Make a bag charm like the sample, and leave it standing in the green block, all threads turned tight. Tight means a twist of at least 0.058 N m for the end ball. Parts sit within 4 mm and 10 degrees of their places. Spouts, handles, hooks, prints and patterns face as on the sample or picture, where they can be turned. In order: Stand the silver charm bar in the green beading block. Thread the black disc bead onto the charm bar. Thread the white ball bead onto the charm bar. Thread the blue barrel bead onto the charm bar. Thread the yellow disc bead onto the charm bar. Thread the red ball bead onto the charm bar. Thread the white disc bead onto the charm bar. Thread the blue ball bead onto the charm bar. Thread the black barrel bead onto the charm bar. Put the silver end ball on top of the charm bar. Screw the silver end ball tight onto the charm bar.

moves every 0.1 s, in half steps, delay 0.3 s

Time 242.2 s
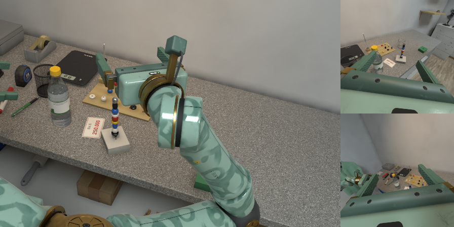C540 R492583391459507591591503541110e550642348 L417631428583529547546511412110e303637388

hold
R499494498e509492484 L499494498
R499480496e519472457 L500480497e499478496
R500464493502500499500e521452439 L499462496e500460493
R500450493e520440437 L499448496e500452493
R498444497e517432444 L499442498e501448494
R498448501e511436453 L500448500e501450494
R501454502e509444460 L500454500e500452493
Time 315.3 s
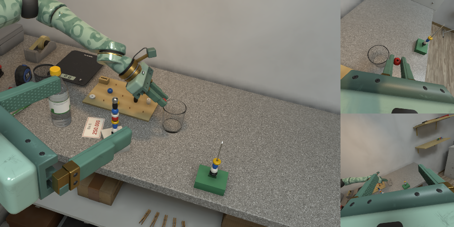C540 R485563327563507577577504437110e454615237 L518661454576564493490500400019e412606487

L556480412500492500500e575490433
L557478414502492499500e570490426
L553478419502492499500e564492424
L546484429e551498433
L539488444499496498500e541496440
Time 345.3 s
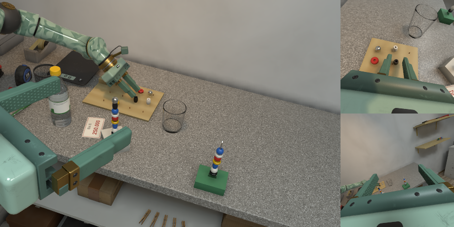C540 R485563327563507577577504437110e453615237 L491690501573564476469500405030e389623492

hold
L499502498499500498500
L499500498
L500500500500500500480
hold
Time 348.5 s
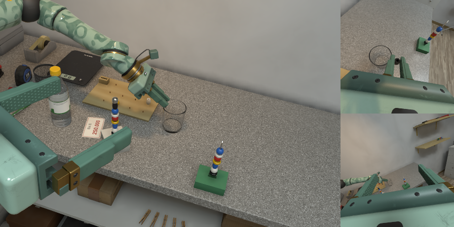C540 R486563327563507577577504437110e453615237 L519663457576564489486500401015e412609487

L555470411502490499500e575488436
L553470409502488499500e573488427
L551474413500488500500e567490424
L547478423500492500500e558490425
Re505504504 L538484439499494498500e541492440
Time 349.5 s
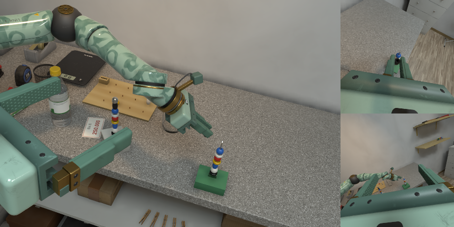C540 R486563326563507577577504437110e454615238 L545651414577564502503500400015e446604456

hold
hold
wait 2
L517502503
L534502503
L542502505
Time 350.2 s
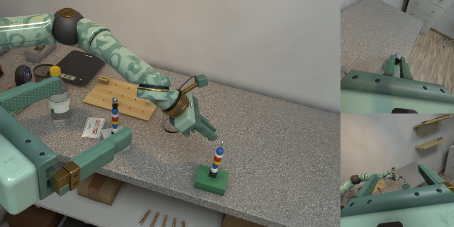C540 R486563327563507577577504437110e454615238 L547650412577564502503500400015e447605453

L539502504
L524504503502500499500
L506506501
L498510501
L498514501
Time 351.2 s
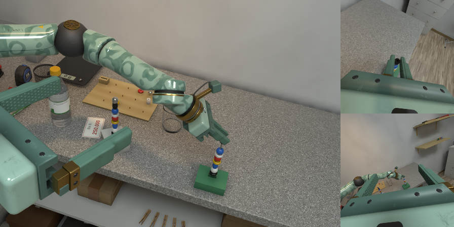C540 R486563327563507577577504437110e454615238 L556655413577564503503500400015e451609445

L497502500
L497500500
hold
L500500500500500500512
hold
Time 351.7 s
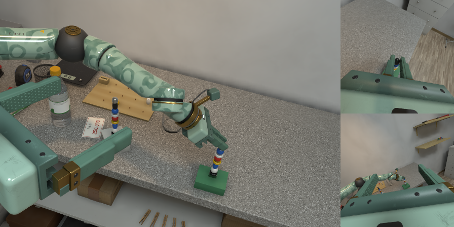C540 R486563327563507577577504437110e454615238 L557660413577564503503500400015e451612445

L494498499
L480492499
L462486502500500500505
L450484513
L445482526
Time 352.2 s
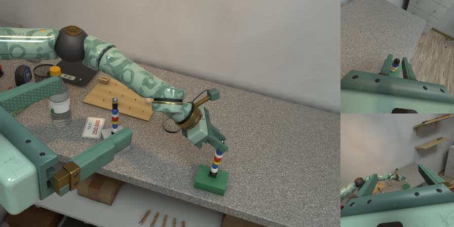C540 R486563327563507577577504437110e454615238 L556660412577564503503500400027e451612445

L442486550
L442490575500502500500
L444494588500504500500e436488584
L447500591e435490575
L449508592500502500500e432498567
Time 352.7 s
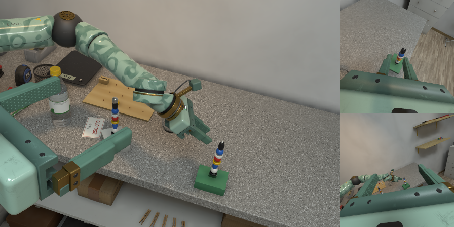C540 R486563326563506577577504437110e454615238 L544656418577563503503500400032e444608459

L452512592500502500500
L455520593500502500500
L458526590500502500500
L459528592500502500500
L461526591500504500500e440502532
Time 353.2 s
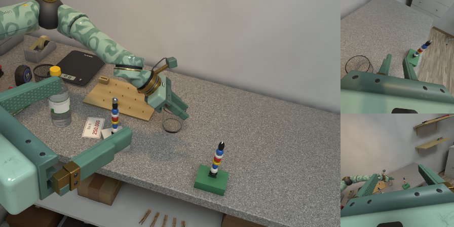C540 R486563327563506577577504437110e454615238 L530657442578563501501501400032e426607479

L462528592e443500527
L463530594499502498500e450502523
L464536591
L468536591500502500500
L471544588
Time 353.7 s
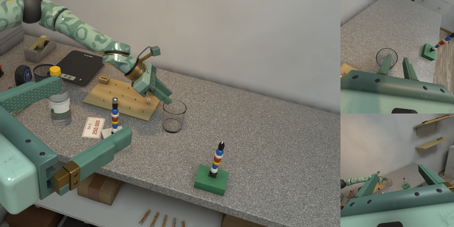C540 R485563327563506577577504437110e454615238 L519664467578563499498501400032e409609488

L475546586500502500500
L478548584
L482550583502502499500
L482548576
L480542570
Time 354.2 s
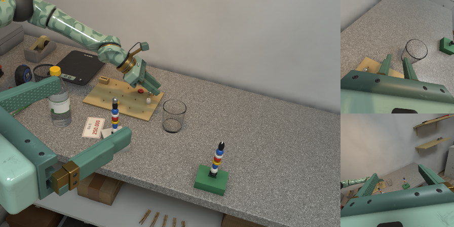C540 R485563327563507577577504437110e454615238 L510676491578563497496500400032e401611491

L481530557499502498500
L483518539
L489510522502500499500
L495504511
hold
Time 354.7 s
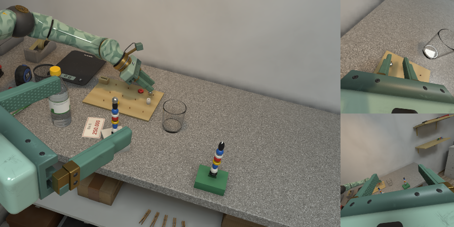C540 R485563327563507577577504437110e454615238 L505687510578563496495500400032e400624490

hold
hold
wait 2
L503510498
L508520497500502500500
L509528496
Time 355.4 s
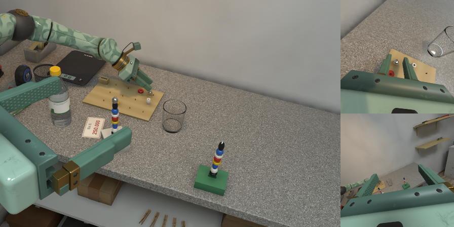C540 R485563327563507577577504437110e454615238 L504689514578562496495500400032e399626489

L509528499
L504526499
L500520500
L499510498
hold
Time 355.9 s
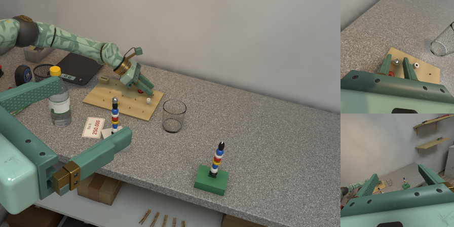C540 R486563327563507577577504437110e454615238 L505695513578563495494500400032e403630487

hold
L500500500500500500479
hold
hold
hold
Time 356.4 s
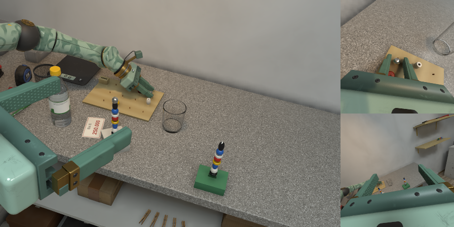C540 R485563327563507577577504437110e454615238 L505697513578562496494500400032e404632486

hold
L500500500500500500493
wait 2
L500484500
L499466498
L500448493
L499442481500502500500
L501444456498504501500
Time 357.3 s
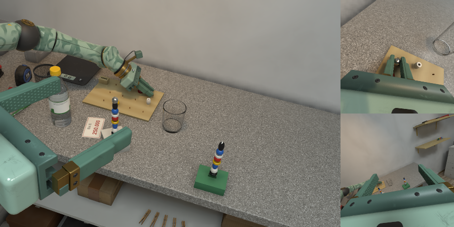C540 R486563327563507577577504437110e454615238 L506696513578562496494500400017e403631486

L503446432498508501500
L504450419500508500500
L504448414500508500500
L502448413498508501500
L502448413498508501500
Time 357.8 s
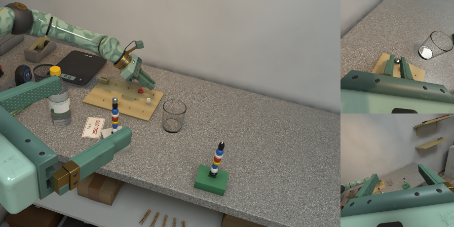C540 R485563327563507577577504437110e454615238 L506682504578563493491500400017e398620491

L504450414498508501500
L504452419498508501500
L503462434500508500500
L502472454
L500486476
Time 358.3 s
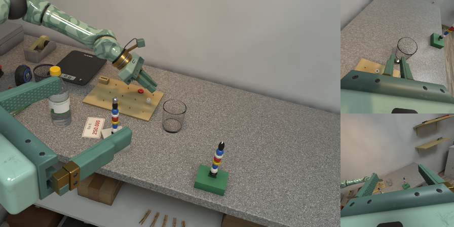C540 R486563327563507577577504437110e454615238 L508668481577563488484500401017e397609493

hold
hold
hold
hold
hold
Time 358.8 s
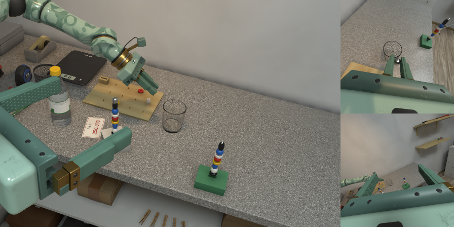C540 R486563327563507577577504437110e454615238 L508662471577563485481500402017e397608493

B503498500
B507496500
B513493501
B518490501
B522487501
B524485500
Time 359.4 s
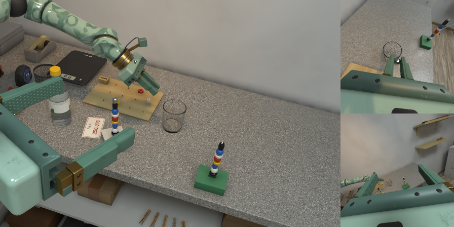C540 R487563326563506577577504437110e455615237 L510662471577562485481500402017e399608492

B527484501
B528484501
B528484501
B527484500
B525485501
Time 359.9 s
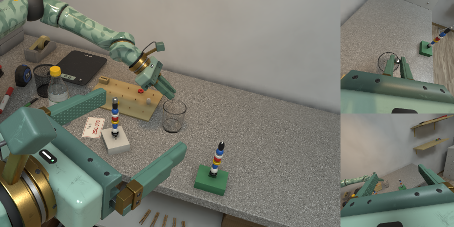C540 R502563322563506578578504437110e469615233 L524662467577562486481500402017e412608488

B522487501
B518490501
B514492500
B508495500
hold
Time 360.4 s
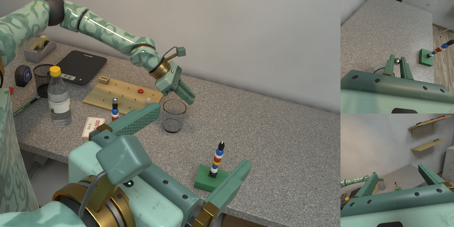C540 R517563318562507578578504437110e485615229 L539662462577563486481500402017e427608484

hold
hold
hold
hold
hold
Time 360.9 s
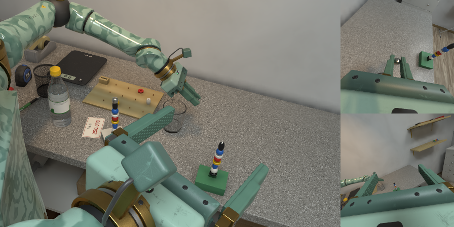C540 R520563317562506578578504437110e489615228 L542662462577563486481500402017e431608482

hold
hold
L500498500
hold
L499498496
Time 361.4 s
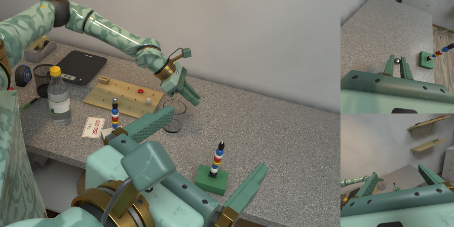C540 R520563317562507578578504437110e489615228 L542662462577563486481500402017e431608482

L500494478500502500500
L502488454500504500500
L506482428500506500500
L506476408500510500500
L506474401500510500500
L505474396500510500500
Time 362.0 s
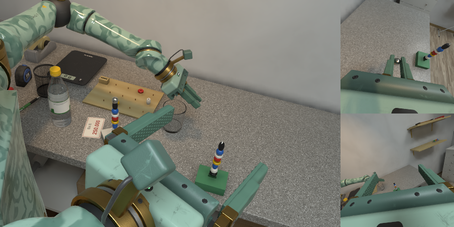C540 R520563317562507578578504437110e489615228 L542661455576563484480500402017e432607482

L505476399500508500500e546488482
L507476402500508500500
L509480418500508500500
L511488439
L513492456
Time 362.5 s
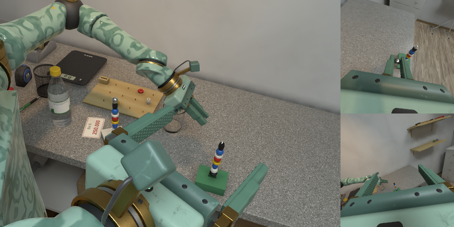C540 R520563317562507578578504437110e489615228 L544654428575562478472501404017e442606479

L512498472
L509500484
L503498493
hold
hold
